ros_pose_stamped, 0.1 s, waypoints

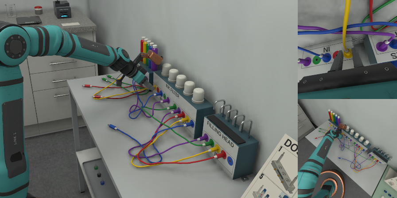R 692 372 68, 70 6 -71, -8 100 0, 26. Camera 240 -906 710, 29 84 -46, 95 -32 2
pose: {position: {x: 0.6922, y: 0.3722, z: 0.0679}, orientation: {x: -0.036, y: 0.923, z: 0.015, w: 0.382}}
gripper: {position: 0.0257}

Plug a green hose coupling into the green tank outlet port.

pose: {position: {x: 0.6775, y: 0.3791, z: 0.0978}, orientation: {x: -0.035, y: 0.924, z: 0.014, w: 0.382}}
